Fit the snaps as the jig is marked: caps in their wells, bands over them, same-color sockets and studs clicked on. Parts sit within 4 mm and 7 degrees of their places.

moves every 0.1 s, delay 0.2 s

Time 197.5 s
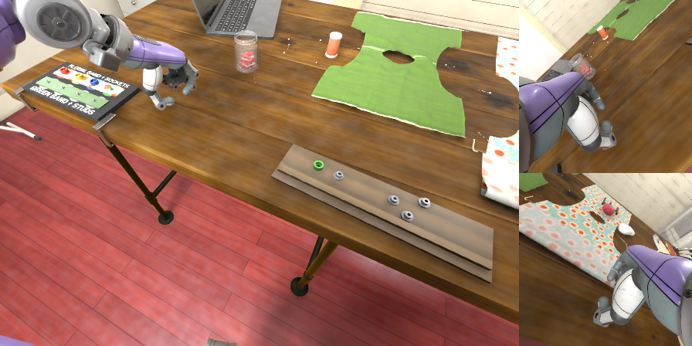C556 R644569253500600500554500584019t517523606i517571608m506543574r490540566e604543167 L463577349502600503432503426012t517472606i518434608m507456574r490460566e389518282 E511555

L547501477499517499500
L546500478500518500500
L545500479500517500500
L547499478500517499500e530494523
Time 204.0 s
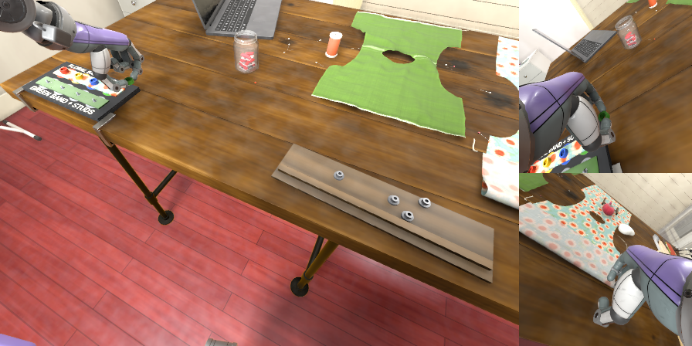C556 R644569253500600500554500584019t517523606i517571608m506543574r490540566e604543167 L429577364502600503461503408005t518468606i518439608m507456568r490459561e384521275 E511555

L469508515500489501500
L480509510501493501500
L491509505501497500500
L497505502
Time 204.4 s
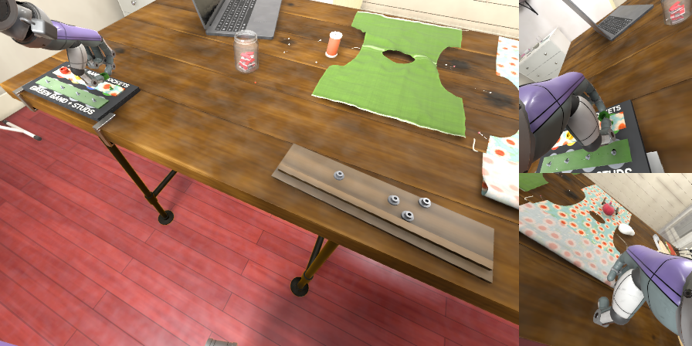C556 R644569253500600500554500584019t517523606i517571608m506543574r490540566e604543167 L414579371501600502480503402005t518468606i518439608m507456568r490459561e384522276 E511555

hold
L500500500
hold
L500501500
L503504500
L505506499
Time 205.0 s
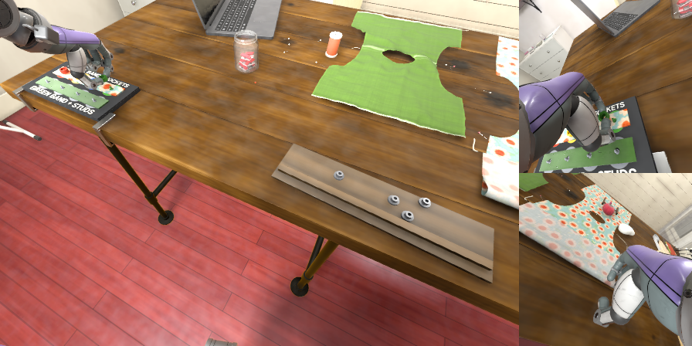C556 R644569253500600500554500584019t517523606i517571608m506543574r490540566e603543167 L412581372501600503481503402005t518468606i518439608m507456568r490459561e384523276 E511555

L504507499
Re500500500 L501507500e501497502
L500506500
L500505500
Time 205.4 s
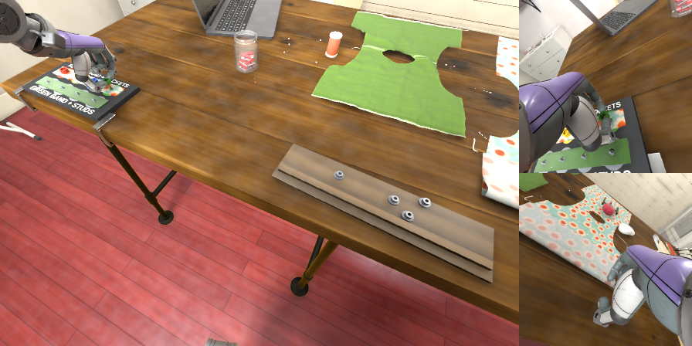C556 R644569253500600500554500584019t517523606i517571608m506543574r490540566e603543167 L413583372501600503481503402005t518468606i518439608m507456568r490459561e385523277 E511555

L500505500
L500503501
Li500501500
Lt500501500i500499500
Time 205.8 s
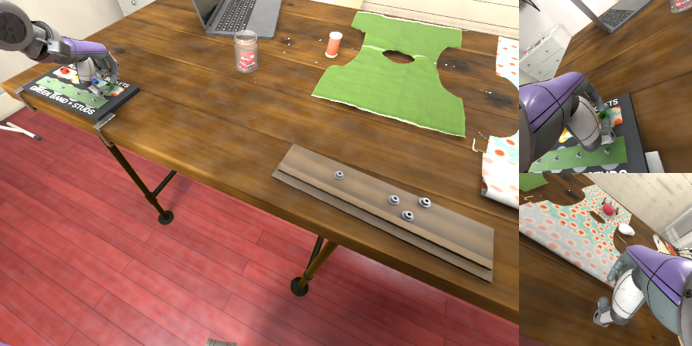C556 R644569253500600500554500584019t517523606i517571608m506543574r490540566e604543167 L414586372501600503481503402005t518468606i518439608m507456568r490459561e385523277 E511555

Lt500502500
Lt500503501i500498500
Lt500503500
Lt500501500i500497500m500500501r500500501
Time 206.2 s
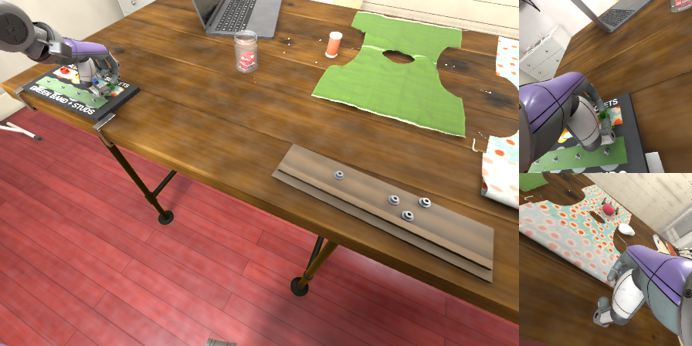C556 R644569253500600500554500584019t517523606i517571608m506543574r490540566e603543167 L414586372501600503481503402006t518469606i518438608m507456568r490459561e385523277 E511555

Lm500500503r500501503
L500499500m500500505r500501504
L499494500
L498490501m500500503r500500502
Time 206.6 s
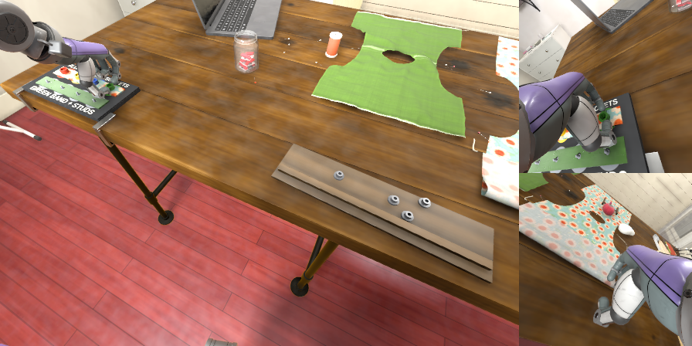C556 R644569253500600500554500584019t517523606i517571608m506543574r490540566e604543167 L414586372501600503481503402010t518471606i518436608m507456568r490459561e385523277 E511555

L498493501
Lr500500501
Lr500500501
Lt500497500i500503500m500500501
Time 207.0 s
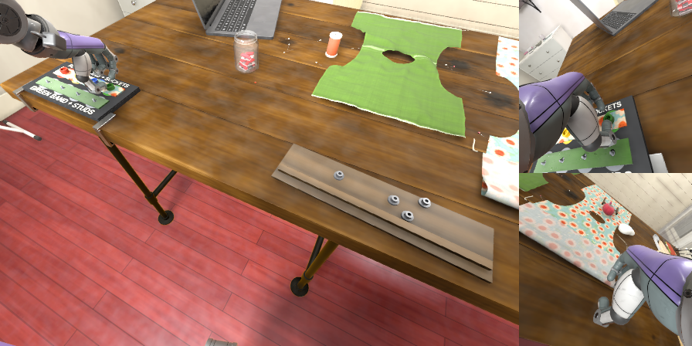C556 R644569253500600500554500584019t517523606i517571608m506543574r490540566e603543167 L413583372501600503481503402010t518471606i518435608m507456573r490460565e385523277 E511555

Lt500495500i500505500
Li500505500
Li501505500
Li501505500
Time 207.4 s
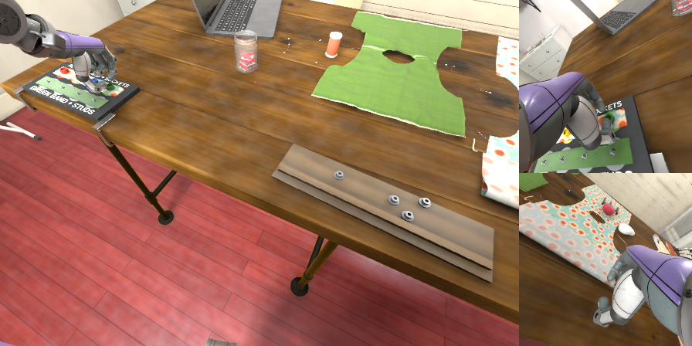C556 R644569253500600500554500584019t517523606i517571608m506543574r490540566e603543167 L413584372501600503481503402005t518468606i518438608m507456574r490460566e385523277 E511555

Lt500499500i501505500
Lt500498500i500505500
Lt500497500i500505499
Lt500497500
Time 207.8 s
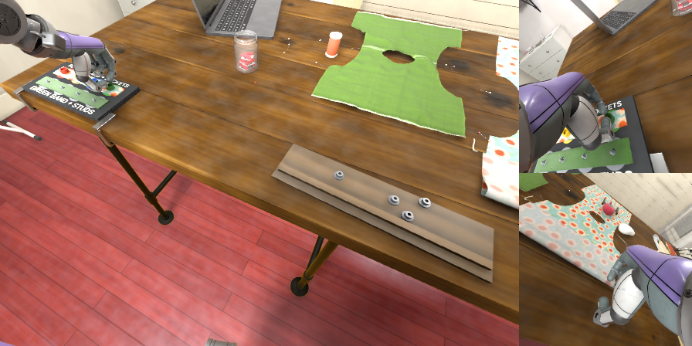C556 R644569253500600500554500584019t517523606i517571608m506543574r490540566e604543167 L413584372501600503481503402001t518466606i519444608m507456574r490460566e385523277 E511555

Lt500496500
L500501500
L500503500t500496500i500501500
L500506500t500495500
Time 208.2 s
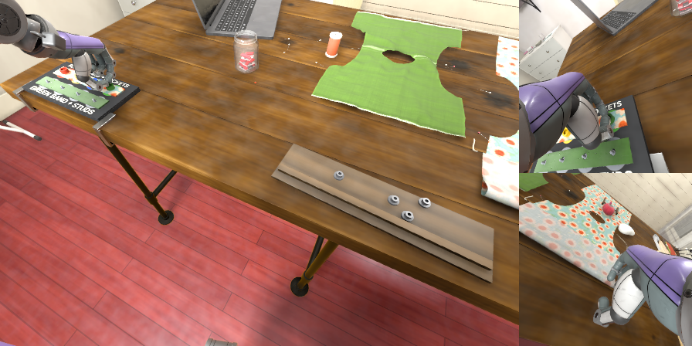C556 R644569253500600500554500584019t517523606i517571608m506543574r490540566e604543167 L413584372501600503481503402000t518462607i519448608m507456574r490460566e385523277 E511555

L500508499t500498498i500502499m500500499r500500499
L499510499t501498498i501504498m500500497r500500497
L498513498
L498516498m500500497r500500497
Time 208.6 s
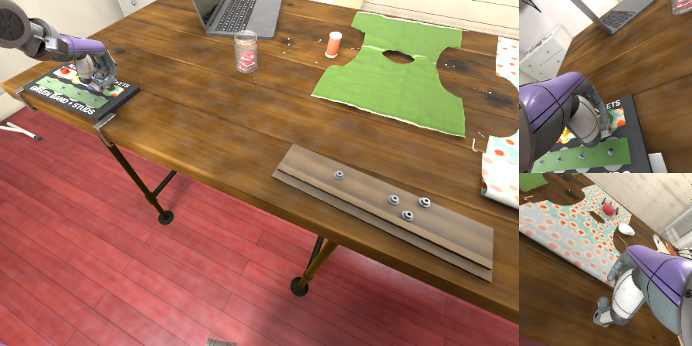C556 R644569253500600500554500584019t517523606i517571608m506543574r490540566e603543167 L413585372501600504481504402000t517459606i519448608m507456574r490460566e385523277 E511555

Lm500500497r500500497
Lm500500497
Lt500497500m500500497r500499498
Lm500500497
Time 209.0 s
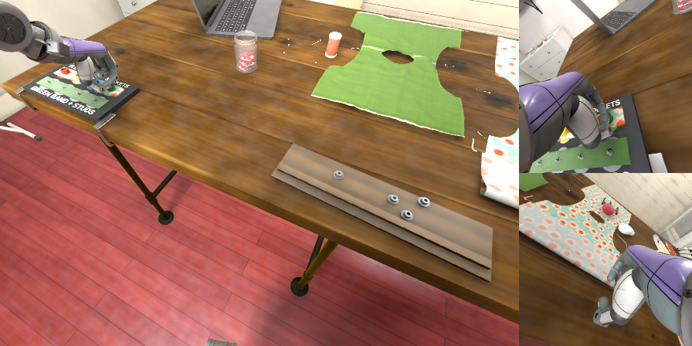C555 R644569253500600500554500584019t517523606i517571608m506543574r490540566e603543167 L413586373502600505481505402000t518460604i520449606m507456570r490460562e385524278 E511555

hold
L498513497r500499499
L499507499t501499501i500500501m500500502r500500501
L500499500t500502502i499496502m500500505r500501504
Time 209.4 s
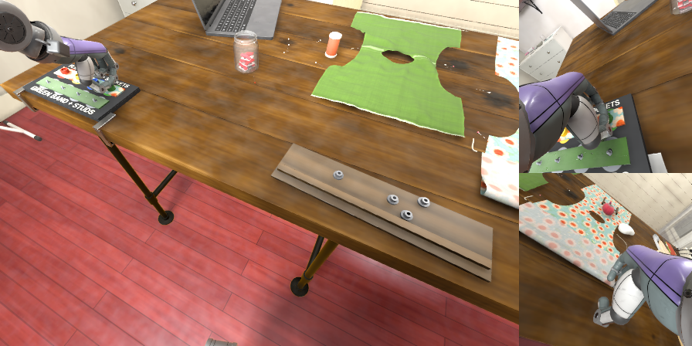C555 R644569253500600500554500584019t517523606i517571608m506543574r490540566e603543167 L413586373502600505481505402000t517460604i520449605m507456566r490459560e385524278 E511555

L500492501t500509502i498488502m499500506r500501506
L503485500t500511503i498488502m499500506
L515481493500505500500m500500502
L529482485500510500500t500503500m500500502r500500501
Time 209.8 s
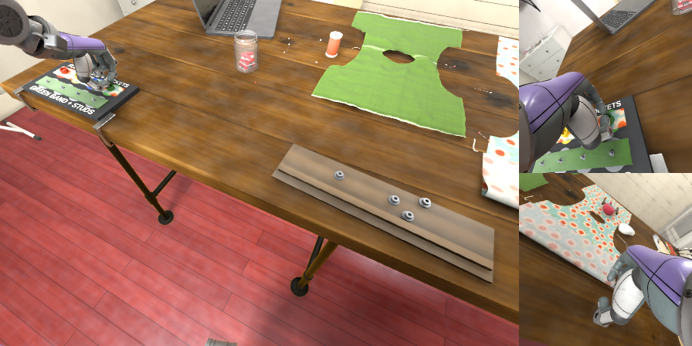C556 R644569253500600500554500584019t517523606i517571608m506543574r490540566e604543167 L413584372501600503481503402000t517462606i519444607m507456571r490460563e385523277 E511555

L541487480500513500500
L547494478500515500500t500500499e500496498
L549498477500516500500e502496502
L549500476500516500500e503496504
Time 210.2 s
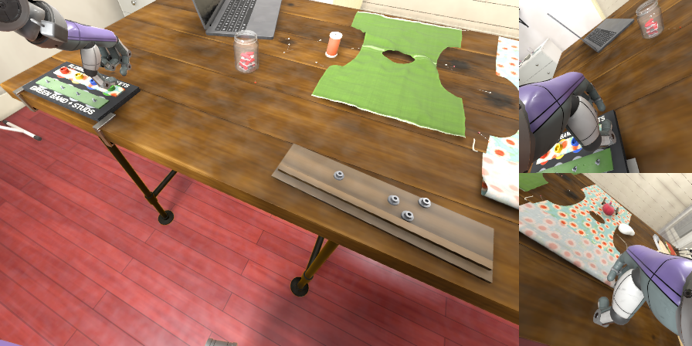C556 R644569253500600500554500584019t517523606i517571608m506543574r490540566e604543167 L427577366501600503466503406009t517470607i518436608m506457575r490460566e384522276 E511555

L549501476499516500500
L549499476500516499500
L548501476500516499500
L548500477500516500500e511495515
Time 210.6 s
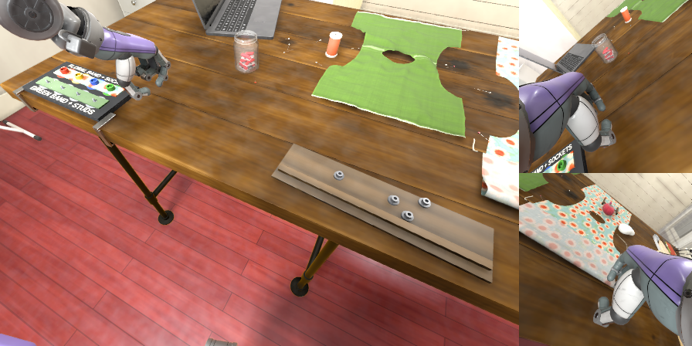C556 R644569253500600500554500584019t517523606i517571608m506543574r490540566e604543167 L448577355501600503445503417009t517470607i518436608m506457575r490460566e385520277 E511555

L550500476499517500500e514491518
L549500477499516499500e517492520
L549500477500516499500e519493521
L548500476500516500500
